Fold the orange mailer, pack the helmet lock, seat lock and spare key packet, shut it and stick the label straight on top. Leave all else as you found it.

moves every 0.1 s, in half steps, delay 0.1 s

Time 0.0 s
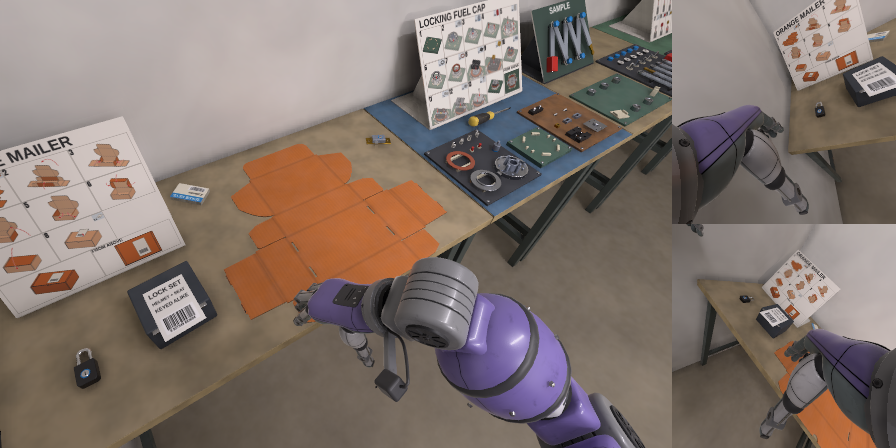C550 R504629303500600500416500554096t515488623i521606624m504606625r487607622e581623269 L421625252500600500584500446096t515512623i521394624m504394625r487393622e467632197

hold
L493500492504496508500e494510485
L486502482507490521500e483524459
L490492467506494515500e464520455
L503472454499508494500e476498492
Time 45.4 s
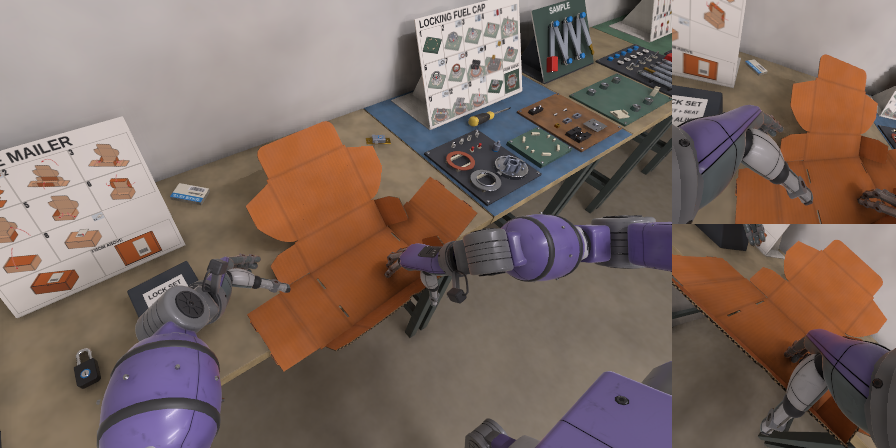C550 R547670350504600497425505566096t515491623i521604625m504603625r487604622e637630351 L474648340574559532557469424096t522508624i521395624m504392625r487389620e476596237

Rt500503500
Rt500499500
Rm500486502
Rm501486502
hold
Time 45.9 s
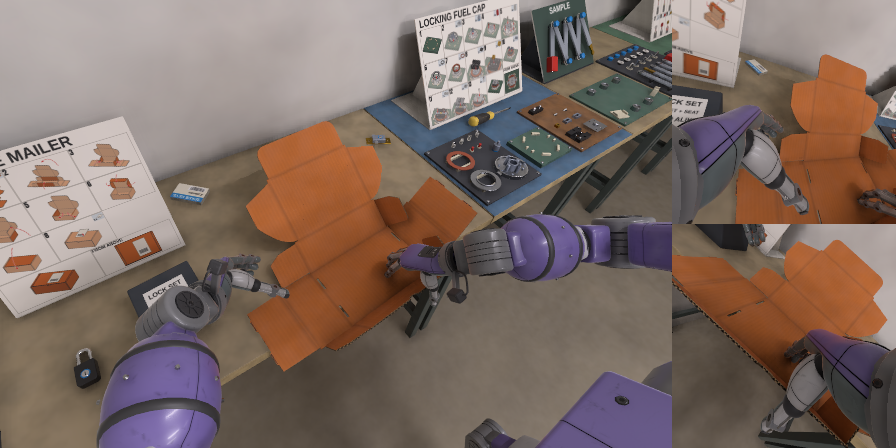C550 R547670350504600497425505566096t515490623i521604625m504603625r487604622e637630351 L474648340574559532557469424096t515512623i521395624m504394625r488393622e476596237

hold
L499508504t500499500i500502501m500501500r500501500
L500542520t500497501i500503502r500503500
Rm501486503 L503578538t500490503i500509503m500505501r500505500
L524582547t500496501i500503501m500505500
L545554543t500491502i500504501m500501500r500505500e510524536
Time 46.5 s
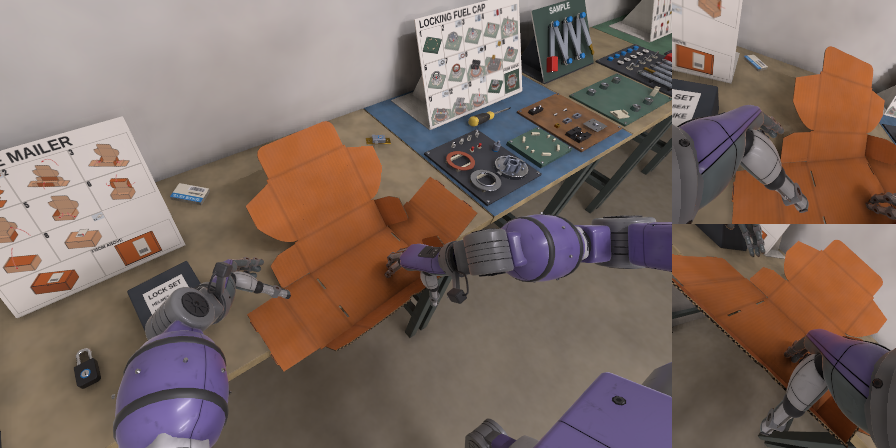C550 R547670349504600497425505566096t515490623i521604625m504603625r487604622e637630351 L474656344575558532557469424096t515509624i521399626m504395625r488396622e478601243

L551512519t500501499i500499499m500500499r500501500
Rm500487502 L555482494t499498500i500502501r500504500
L548458481t499499499r500504500
Rm501488502 L548452481t500494501i500506501m500502500
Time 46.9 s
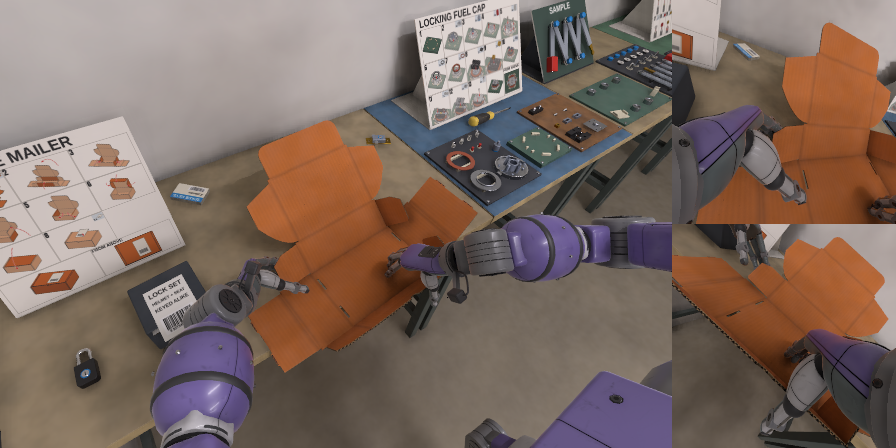C550 R547670349504600497425505566096t515490623i521604625m504602626r487604622e637630351 L485659348574559533558469424091t515504625i521397625m504398625r488401622e477600243

Rm501489502 L554458499t501481502i500515503m500506501
L560468521t501484502i500512502
L561484539t500486500i500508500m500505500r500501500
Rm501491502 L558498553t500492499i500504499m500504500r500502500
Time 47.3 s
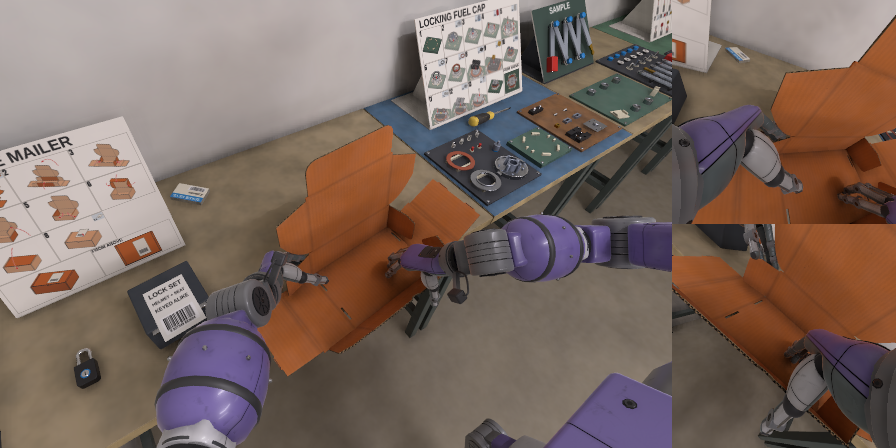C550 R547670349504600497425505566096t515490623i521604625m504601625r487604622e637630351 L495652348574559533558469425067t516489627i520410628m504403626r488404622e476597241

Rm501492502 L546516561t500493499i500503499m500503500r500502500e508516562
L537528567t500492498i500507498m500506500r500505500
Rm503495503 L528532549t501484495i500517496m500515499r500503500
Rm504496503 L519530528t501489497i500514498m500511499
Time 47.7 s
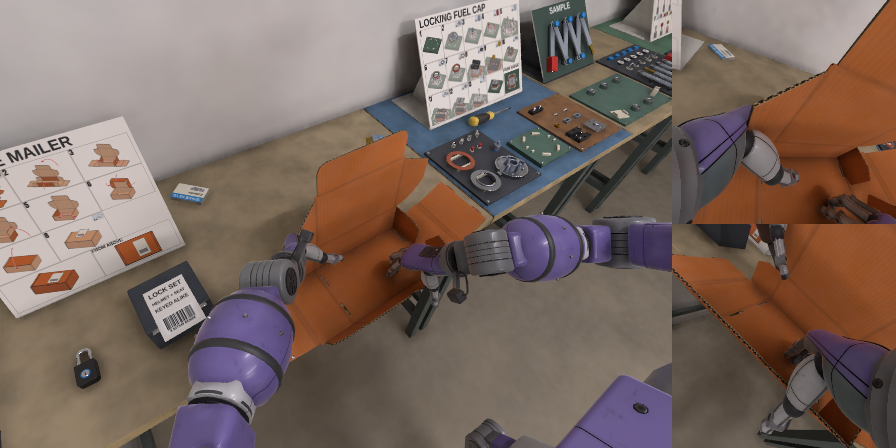C550 R547670350505600497426506567096t515490623i521604625m501599625r487604622e637630351 L503652360574558534558470424054t516479625i520412627m504407626r488405622e477599252

Rm504499503 L509518502t500502501i500502501m500499500r500499500
Rm504500502 L500508480t499506503i499500501m500498500r500503500
Rm505502502 L480492447t500505503i499500501m500498501r500502500
Rt499501499m505503502 L457476416t500514500i500505498m500510500r500512500
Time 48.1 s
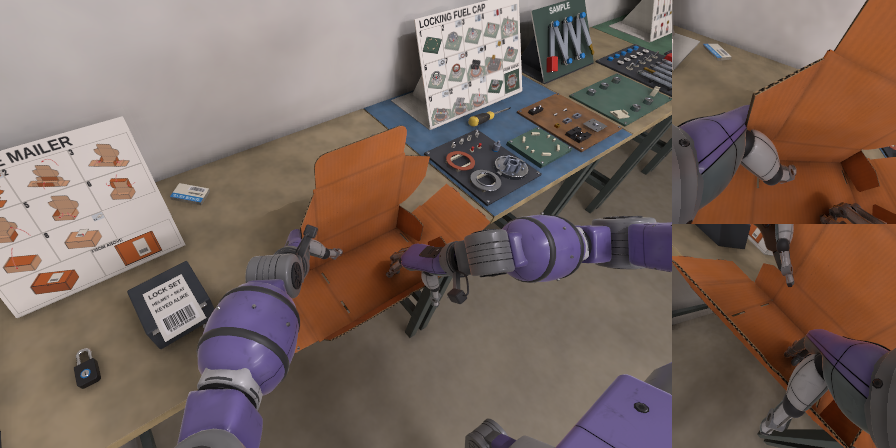C550 R548670350505600497426505567095t515490623i521604625m502598626r487604622e637630351 L503654361574559534558470424047t515474625i521415627m504410625r488407622e478600253

Rt500502500m504505502 L441472393t500514499i501505498r499514500
Rt500504500m504507501 L443480390499502502500t500510498i501505498m499511499r499515499
Rt500504501m503510501 L459482410504504511500t500502499m499507499r500511499
Rt500503501m503511501 L476484433508508522500t500498500i500500501m500502500r500508499
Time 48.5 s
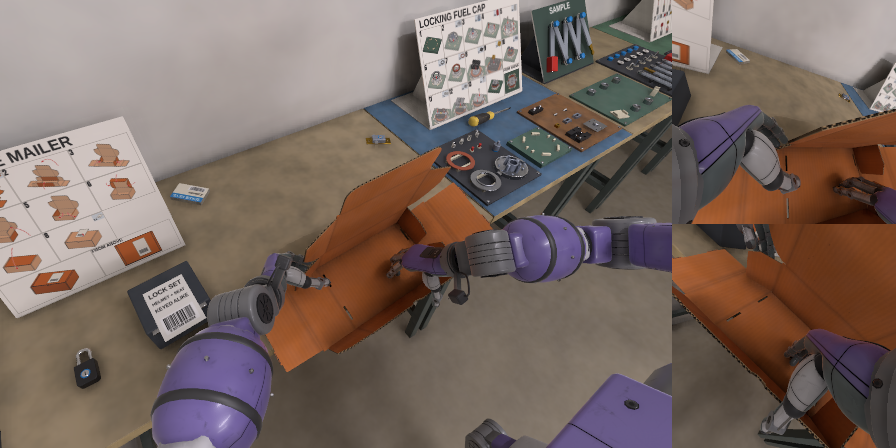C550 R548670349505600497426506566092t515493623i521604625m504595626r487605622e637630351 L492648338573560533558471424052t515488624i521421625m504421625r487421621e476592230

Rm503513501 L492486458515514537500r500500501
Rm503514500 L502488474520516546500m500498500r500495501
Rm504516500 L509490482522518550500
Rt500498500m503517499 L512490484520516549500m500499500
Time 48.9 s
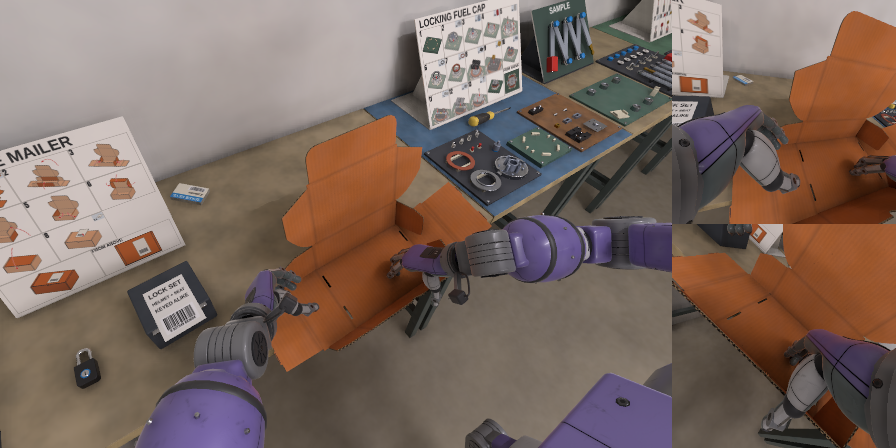C550 R548670349505600497426506566091t515494624i521604625m504597626r487605622e637630351 L491646330559573534556494417050t515486624i521421626m504422625r487423622e477588222

Rt500496500m503516499 L515488481522516550500
Rm503516499 L518490481522518550500r500499500
Rm502517499 L518494481520518549500
Rm502517499 L516496479520516549500
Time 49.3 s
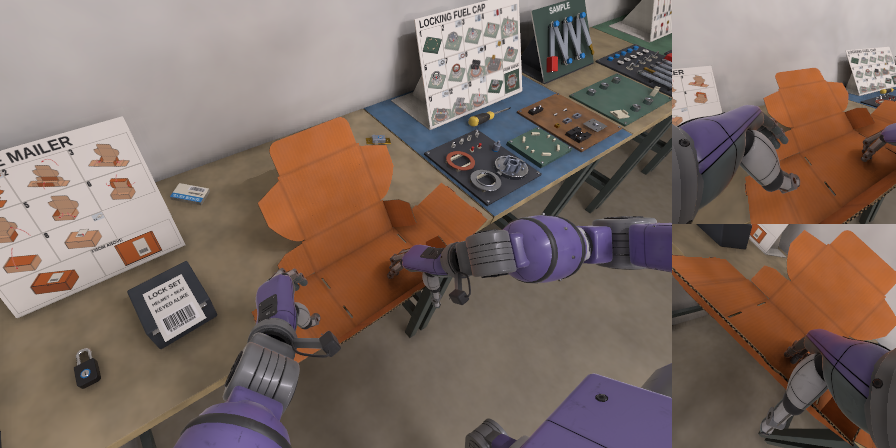C550 R548670349505600497426506566096t515490624i521604625m505600625r487605622e637630351 L493643326534584541542526413050t515486624i521421626m504421625r487421622e479586215

Rm502516498 L516498479520516549500
L516498479520516549500
Rm501509499 L526512477518516542500e518512473
Rm500504501 L540530475514512534500e519524479
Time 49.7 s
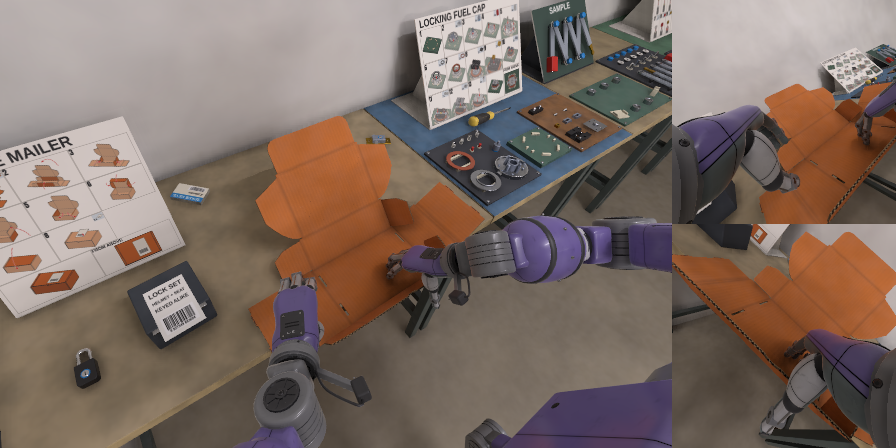C550 R548671349505600496425506566096t515490624i521604625m506612624r487605622e637630351 L496642321509585552518550415050t515486624i521421626m504421625r487420622e483587208

Rm499502501 L558550474510508523500
Rm499500502 L572570472
Rm499499502 L558578487
Rm499497502 L526574515
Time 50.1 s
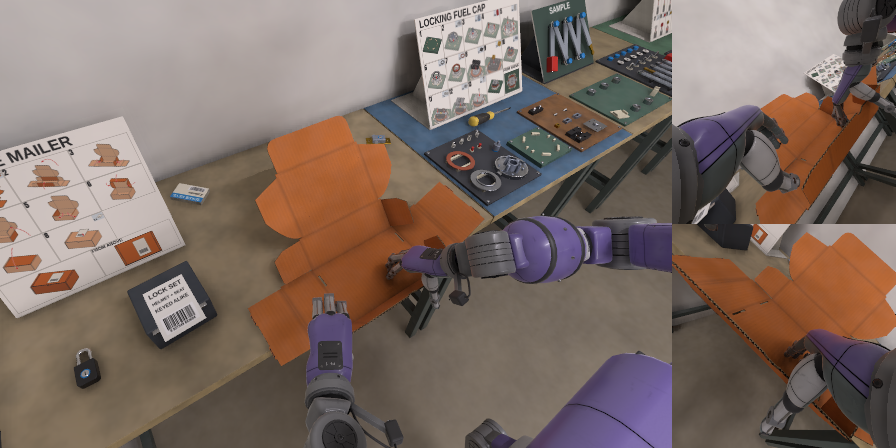C550 R548671348504600497425506566096t515490624i521604625m505612624r487605622e637630351 L508652316498581558503558419050t515486624i521421626m504421625r487420622e488596203

Rm499496502 L503552525
Rm499494502 L499524514
Rm499494502
Rm499493503
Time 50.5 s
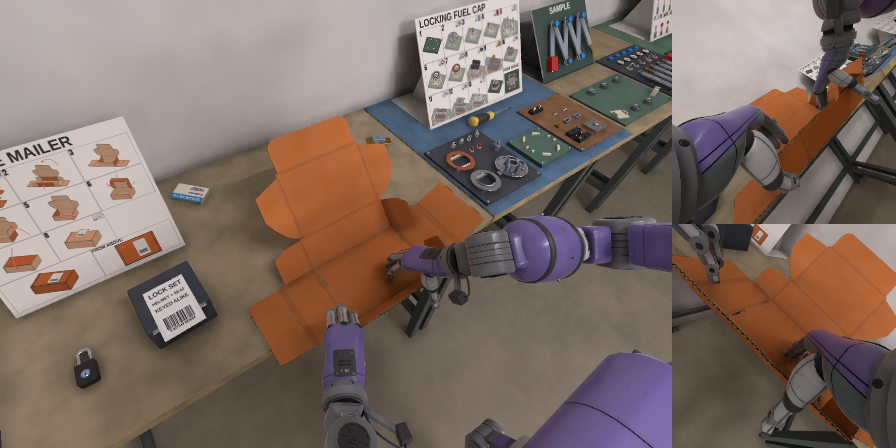C550 R547671349504600497425505566096t515490624i521604625m505610624r487605622e637630351 L511662318498581558503558419050t515486624i521421626m504421625r487420622e494608205

Rm499491503
Rm499490503
Rm499489503
Rm498488503 L496502502
Rm498487503
Rm498486503
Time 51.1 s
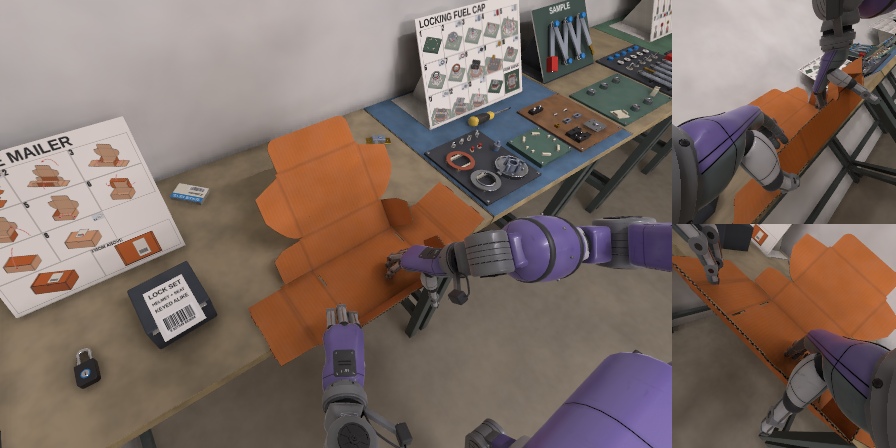C550 R547671349504600497425505565096t515490624i521604625m505610624r487605622e637630351 L511662318498582558503558418050t515486624i521421626m504421625r487420622e494608205

Rm499485503
Rt499500500m499484503
Rt499501500i500499500m499483503r500499500 L495498506500502500500t500497500i500502499m500502500r500503500
Rm499482503 L479490524500508500500t500494499i500504499m500501500
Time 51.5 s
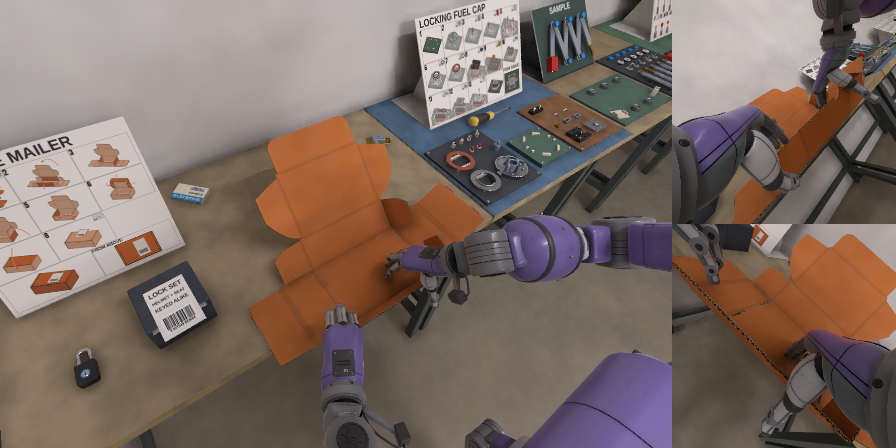C550 R547671349504600497424505565096t515490624i521603625m504609624r487605622e637630351 L511662318498582558503558418050t515486624i521421626m504421625r487420622e494608205

Rm499481503 L464484546500516500500t500498500i500502500m500502500r500502500
Rm499480503 L464482563500528500500t500495500i500503500m500502500
Rt501500500m499479503 L473482568503536500500t500501500i500499500m500501500
Rm499479503 L492480562510540497500
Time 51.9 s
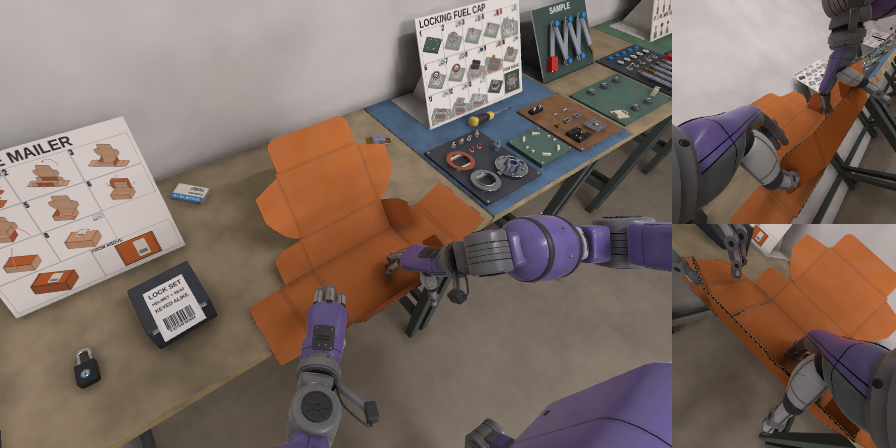C550 R547671349504600497424505565096t514491624i521603625m504607625r487604622e637630351 L505659328507581558490558419043t516482624i521425625m504423625r487423622e489608211

Rm499478502 L511482554516540495500t499501500
Rm499478502 L531484539523538493500
Rm499477502 L542484527529536489500
L552490515529536485500
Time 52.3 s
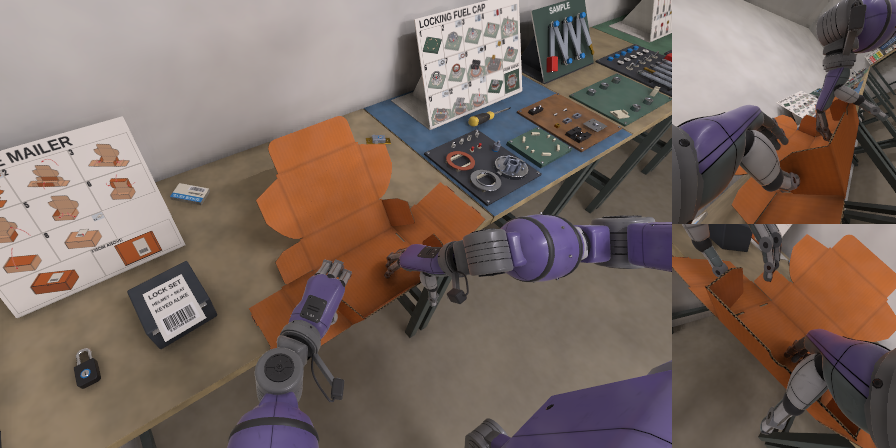C550 R547671349504600497424505565096t515491624i521603625m503602625r487604622e637630351 L509655338527573563471569433047t515485624i521423625m504423625r487423622e492619221

L559498508528536484500t500497500
Rm501487502 L565510497517536488500
Rm501488502 L563518491508534493500t501497500
Rm501489502 L545516492502524497500
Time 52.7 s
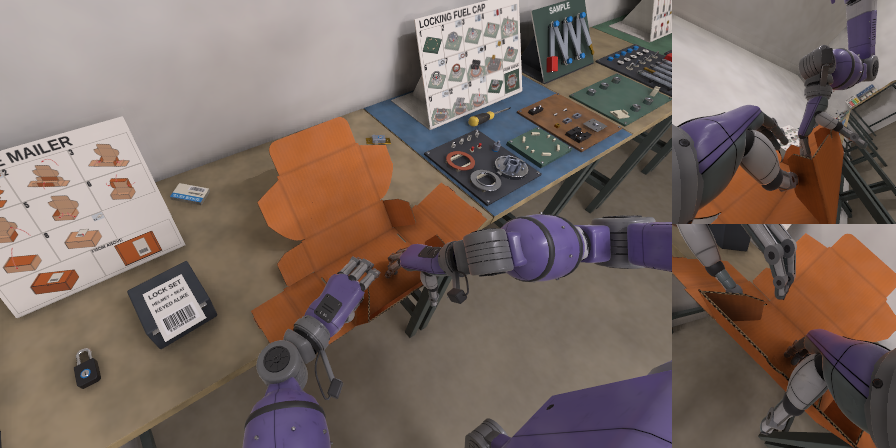C550 R547670349504600497425505566094t515491624i521603625m503598625r487604622e637630351 L522655339550558564464581455045t513483624i521423625m504423625r487423622e500630229

Rm501490502 Lt502499500
Rt499500500m501491503 L490498503497496500500
Rm501492503 L469492501496484502500
Rm500493503 L440482489495474504500t502500500
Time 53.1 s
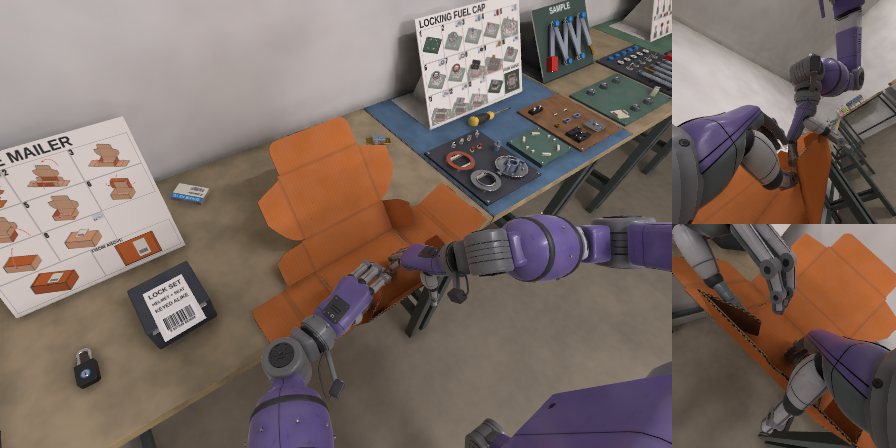C550 R547670349504600497425505566095t515491624i521603625m504598626r487604622e637630351 L525656339553558562462582456044t514482624i521423625m504423625r487423622e501631232

Rt500502501i500499501m500492502r500498500 L422474470496472502500
R506522495492500491500m500493502 L420468440501480498500t501501500e498470430
R504522498490500490500t500504501i500497500m501497500r500497500 L430464428505496494500t499501500
R503522500489500489500t500508502i500495501m500499500r500493500 L449446468505522484500t499501500
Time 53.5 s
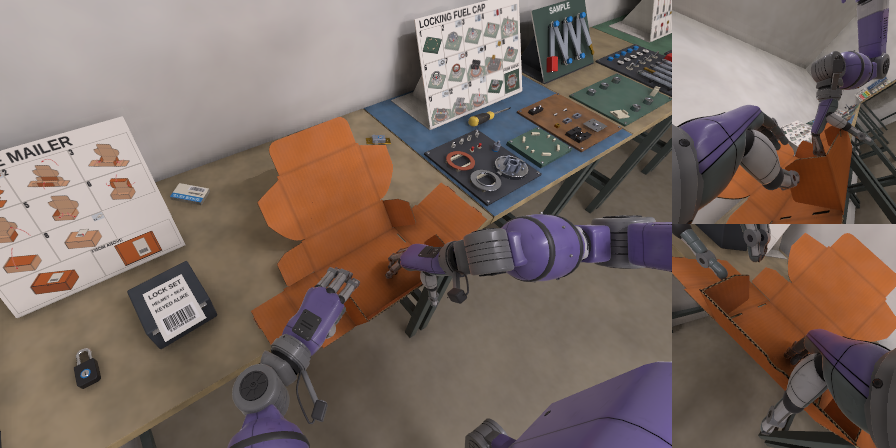C550 R547670349505600496425506566093t515492624i521602626m504598626r487602622e637630351 L509650330542559569470581450044t516483624i521423625m504423625r487423622e499625220

R503520500t500515502i500492501m500497500 L463430515501540476500
R502520501490500490500t501524502i499488502m501494501 L475436536500540477500
R502518501490500490500t501529500i499484502m501492501 L481456534496528479500
R503520500 L488484539485506471500
